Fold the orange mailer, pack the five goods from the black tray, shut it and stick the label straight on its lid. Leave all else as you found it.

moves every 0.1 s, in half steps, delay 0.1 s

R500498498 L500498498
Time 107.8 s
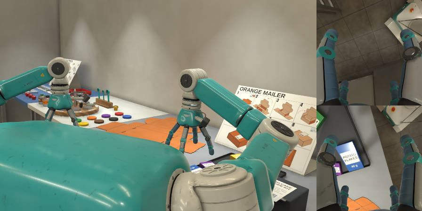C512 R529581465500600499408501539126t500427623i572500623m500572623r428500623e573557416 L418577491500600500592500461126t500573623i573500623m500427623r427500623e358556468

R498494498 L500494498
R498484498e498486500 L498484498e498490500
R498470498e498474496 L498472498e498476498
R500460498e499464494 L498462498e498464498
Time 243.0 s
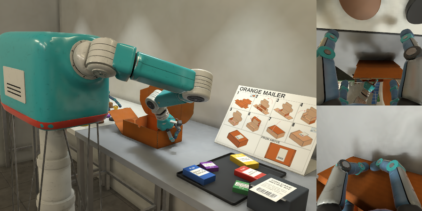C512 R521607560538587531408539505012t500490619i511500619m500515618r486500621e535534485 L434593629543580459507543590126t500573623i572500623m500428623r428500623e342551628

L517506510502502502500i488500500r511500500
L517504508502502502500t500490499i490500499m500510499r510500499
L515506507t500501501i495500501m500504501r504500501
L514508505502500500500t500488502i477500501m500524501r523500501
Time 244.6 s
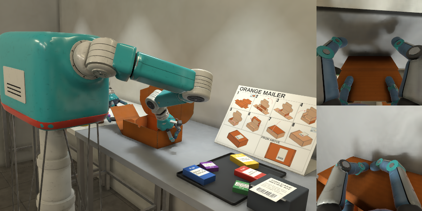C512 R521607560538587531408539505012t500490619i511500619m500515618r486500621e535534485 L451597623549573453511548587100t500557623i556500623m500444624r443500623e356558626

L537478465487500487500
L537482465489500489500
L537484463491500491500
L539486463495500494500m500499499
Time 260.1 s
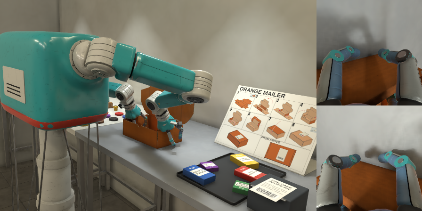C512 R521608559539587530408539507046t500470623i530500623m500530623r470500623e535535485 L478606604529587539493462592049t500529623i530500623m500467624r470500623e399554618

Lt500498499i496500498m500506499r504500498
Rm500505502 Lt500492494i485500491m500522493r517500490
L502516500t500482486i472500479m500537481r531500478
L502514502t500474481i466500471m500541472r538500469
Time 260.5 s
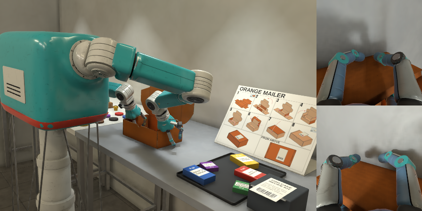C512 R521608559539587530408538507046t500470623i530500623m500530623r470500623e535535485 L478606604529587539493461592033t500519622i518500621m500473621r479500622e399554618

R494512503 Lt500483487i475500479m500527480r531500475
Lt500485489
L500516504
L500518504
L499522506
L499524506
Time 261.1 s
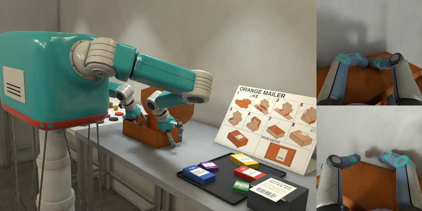C512 R521608559539587530408538507046t500470623i530500623m500530623r470500623e535535485 L478606604530587539493462592012t500510616i511500617m500484617r485500619e399554618

L497528506
L497530506
Rm500504501 L497530506506494501500
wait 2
Lt500507501i501500497
Lt500514505i508500499
Lt500519506
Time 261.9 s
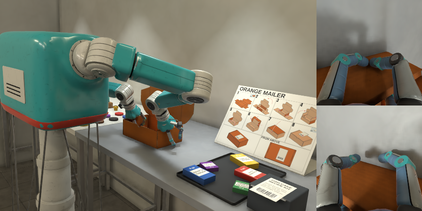C512 R521608559539587530408538507046t500470623i530500623m500530623r470500623e535535485 L478606604530587538493462592013t500511616i511500616m500485617r485500619e399554618

Lt500517506i508500498
Lt500503502i510500500
Lt500491498i512500501
hold
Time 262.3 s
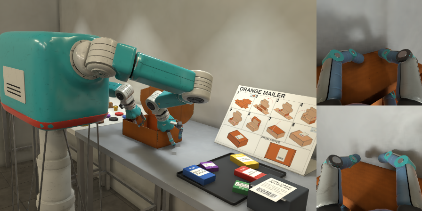C512 R521608559539587531408538507046t500470623i530500623m500530623r470500623e535535485 L479606603531588535495464593024t500530623i523500615m500493614r493500615e399554618

hold
Lt500493498i494500502
Lt500488495
Lt500483491i493500501
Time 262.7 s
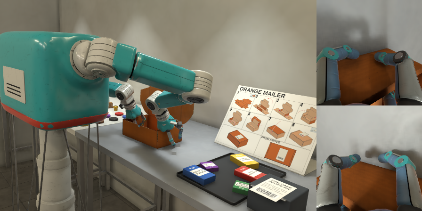C512 R521608559539587530408538507046t500470623i530500623m500530623r470500623e535535485 L479606603531588535495464593015t500521621i531500617m500493614r493500615e399554618

Lt500480488
Rm500503501 Lt500495498i504500505m500501501r507500497
Lt500505502i497500504m500484509r486500508
Lt500493497i490500498m500500503r502500501
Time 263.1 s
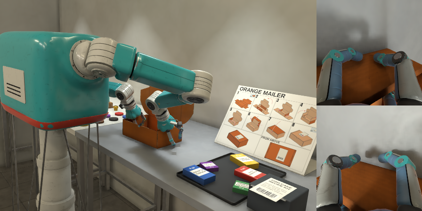C512 R521608559539587530408538507046t500470623i530500623m500530623r470500623e535535485 L479606603531588535495464593014t500520621i525500620m500493614r493500615e399554618

Lt500481489i471500484m500517490r518500488
Lt500475484i467500477m500530477r530500475
Lt500484490i481500488m500523483r525500481
Lt500491495i489500494m500517490r518500488
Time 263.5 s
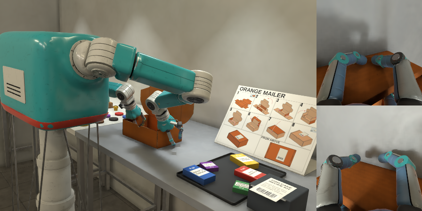C512 R521608559539587530408538507046t500470623i530500623m500530623r470500623e535535485 L478606604529588537493463593012t500514619i515500618m500488618r489500619e400554617

Lt500495498i495500498m500511494r513500493
Rm500502502 Lt500498499i499500500m500507497r509500496
Lt500499500i502500501m500504498r506500497
Rm500502501 Lt500501501i505500502m500501500r503500499
Lt500502501i507500502m500499501r501500500
Lt500503501i508500502m500497501r499500500
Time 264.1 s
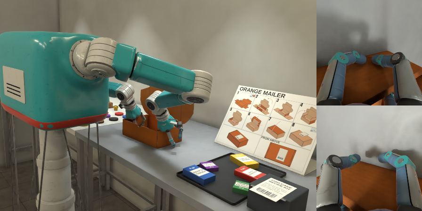C512 R521608559539587531408538507046t500470623i530500623m500530624r470500623e535535485 L478606604529588538493463593014t500516620i517500619m500488619r488500620e400554617

Lt500504501i507500502m500496502r497500501
Li506500502m500496502
Rt500495500i505500500m500508501r495500500 Lt500503501m500496501r497500501
Rm500509501 Lt500507501i505500501m500491501r491500502
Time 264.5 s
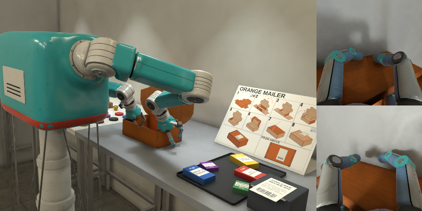C512 R521608559539587531408538507046t500470623i530500623m500530623r470500623e535535485 L478606604528588538493462592022t500520621i525500621m500484621r486500620e400554617

Ri504500500m500510501r496500500 Lt500512502i507500501m500485502r484500503
Rm500510501 Lt500513501i507500501m500484502r482500502
R494514501m500511501
Rm500511501
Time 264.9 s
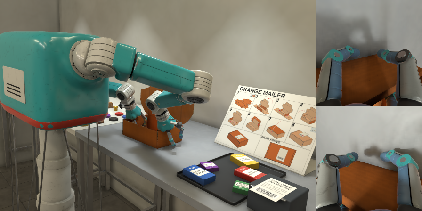C512 R521608559539587530408539507052t500465623i534500623m500531623r466500623e535535485 L478606604528588538492462592045t500530623i532500623m500472623r473500623e400554617

R494516501m500512501 Lm500497500
R494518501 L500528504i501500500
R494516503m500512502 L500526504m500498500
R494512503m500513502 L500520504
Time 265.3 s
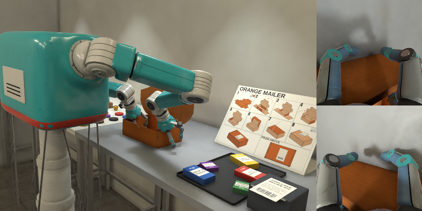C512 R522608559539587530408539507053t500465623i535500623m500532622r466500623e535535485 L478606604528588538492462592055t500535623i534500623m500467623r466500623e400554617

R492508503 L500514502m500498500
R492502503m500514502 L502510502
R492502503 L502506502
Lm500501500
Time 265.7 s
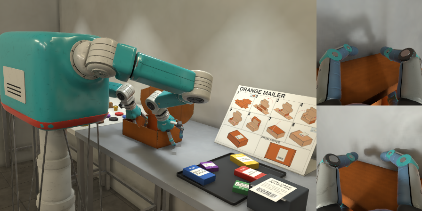C512 R521607559539587530408539507055t500465623i535500623m500534623r466500623e535535485 L478606604528588539492462592056t500535623i534500623m500465623r466500623e400554617

Rm500511502 L500508500m500501500
R494504501
hold
R494506501m500509502 L498498498500498498500
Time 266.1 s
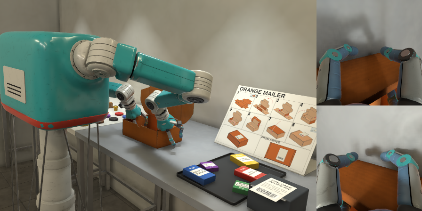C512 R521607560540586530409540508058t500465623i535500623m500537623r466500623e535535485 L478606605529587540492461592056t500535623i534500623m500466623r466500623e400554617

L496474498496498500500
Rm500508502 L496450498492500501500
L492430497490502503500
Rm500507501 L490424495488504505500
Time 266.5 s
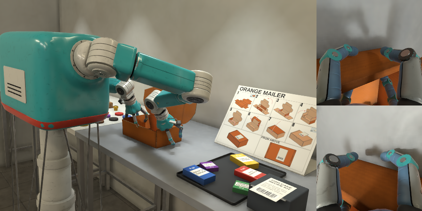C512 R521607560540586530409540508058t500465623i535500623m500537624r466500623e535535486 L477598604528589536492465593056t500535623i535500623m500465623r466500623e400552619

L490420495486504505500
L492432497488502503500
Rm500506501 L496462498
hold
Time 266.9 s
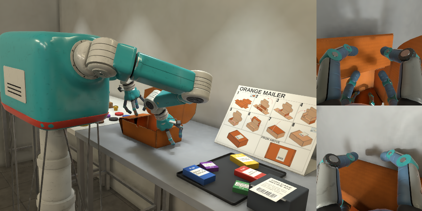C512 R521607560540586530409540508058t500465623i535500623m500537623r466500623e535535486 L476584603527592527495473596056t500535623i535500623m500465623r466500623e399545623

Rm500505501 L498498498500500502500
hold
L500500500
Rt500508500i492500500m500502500r508500500
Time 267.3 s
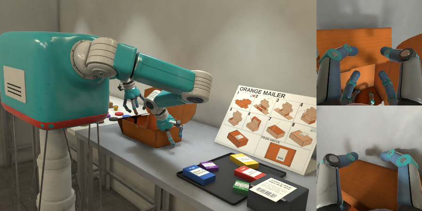C512 R521607560540587530409540508058t500465623i535500623m500537623r466500623e535535486 L475583603526593527495473596056t500535623i535500623m500465623r466500623e400544623

R498506498498502498500t500512500i487500500m500501500r512500500
Rt500511500m500499500r512500500
Rt500504497i491500496m500487497r509500496
R500506496498504498500t500512492i479500487m500471489r524500487
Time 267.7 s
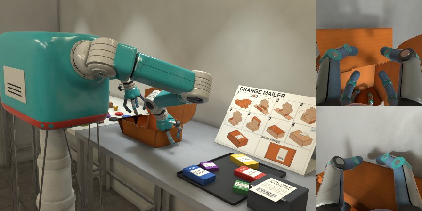C512 R520607560540586530409540508046t500476623i524500624m500536623r473500624e535536486 L476583603526593527495473596056t500535623i535500623m500465623r466500623e400544623

R500506496t500522485i468500475m500458476r536500474
Rt500523485i470500476m500464475r535500473
Rt500512492i480500486m500477485r522500484
Rt500511493m500476485
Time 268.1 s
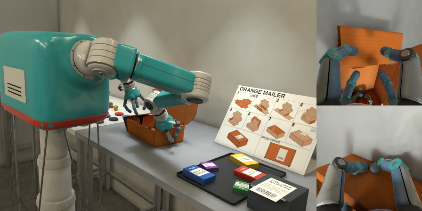C512 R521607560541586529409540510015t500487616i512500615m500516617r488500616e535536487 L476583603526593527495474596056t500535623i535500623m500465623r466500623e400544623

R500504496498502500500t500512492i478500484m500475483r523500482
R500506498
R500510498
R500514496
R500518496 L500498500
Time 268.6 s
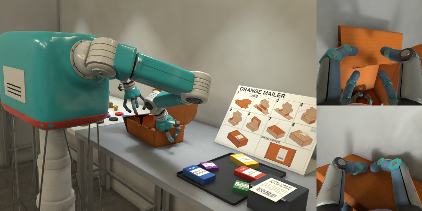C512 R520607560541586529409540510015t500487616i512500615m500516617r488500616e534536487 L475583603526593527495473596056t500535623i535500623m500465623r466500623e400544623

R500524496
R500528496
R500530496
hold
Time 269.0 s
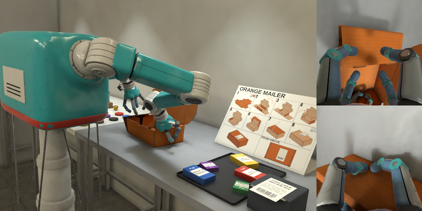C512 R521608560542586530409541510015t500487616i512500615m500516617r488500616e534537487 L475583602526593527495473596056t500535623i535500623m500465623r466500623e400544623

Rr523500483
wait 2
R498524498t500510493i480500487m500477485r521500485
R498520498t500505497i487500493m500484492r514500492
R498514498498500502500t500499500i494500498m500492497r506500497
R498508498t500494503i502500502m500500501r499500501
